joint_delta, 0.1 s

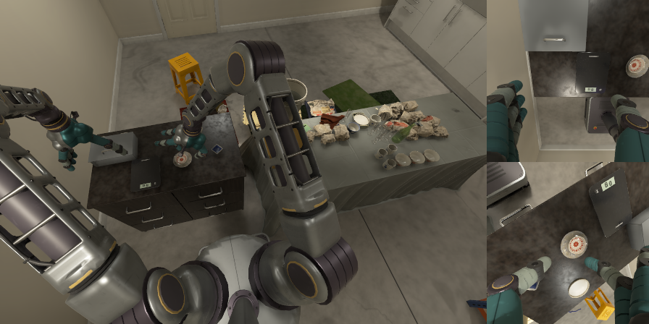R joints -18 61 -1 95 -20 17 -25, 722 144 153, 17 27 -95, 48 82 31, 78, tips 0 -55 232, 37 161 210, 0 52 235, -37 161 210. L joints 16 42 -15 79 -10 52 68, 710 558 274, 0 0 -100, 0 -100 0, 202, tips 0 120 232, 37 -117 234, 0 -117 234, -37 -117 234. Torso joints 233. Camera 43 -11 1138, 48 -11 -87, -23 -97 0

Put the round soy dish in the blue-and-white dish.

R506493505502501515495502t500498500i500504497m500501500r500504497 L500500500501500498500500
